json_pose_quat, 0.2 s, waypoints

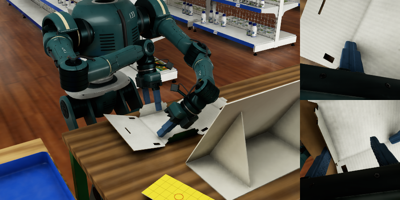R 361 -34 49, 31 -7 -95, 93 -18 32, 76. L 481 -96 17, -46 -51 -73, -8 84 -54, 0. Base. Camera 1284 -762 665, -71 55 -45, 62 78 -2
{"right": {"position": [0.361, -0.034, 0.049], "rotation": [0.126, 0.763, 0.626, 0.100], "gripper": 0.076}, "left": {"position": [0.481, -0.096, 0.017], "rotation": [0.237, -0.031, -0.929, 0.283], "gripper": 0.000}, "base": [0.000, 0.000, 0.000]}

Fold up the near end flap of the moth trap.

{"right": {"position": [0.375, -0.036, 0.048], "rotation": [0.148, 0.760, 0.622, 0.118], "gripper": 0.075}, "left": {"position": [0.480, -0.095, 0.002], "rotation": [0.238, -0.028, -0.932, 0.272]}}
